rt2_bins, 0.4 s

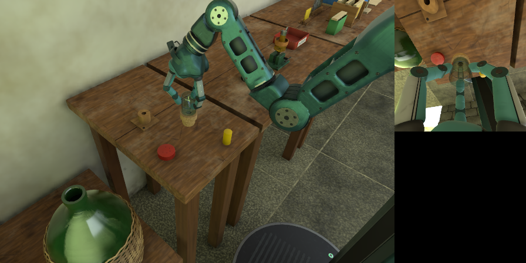R 500 66 148, 0 0 -100, -78 -62 0, 36, tips 0 -26 150, 24 14 151, -22 13 150. Base. Camera 145 544 593, 41 -60 -69, -81 -58 3

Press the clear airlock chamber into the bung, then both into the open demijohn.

0 128 128 128 128 128 128 219 128 128 128 128 128 128 128 128 128 138 129 177
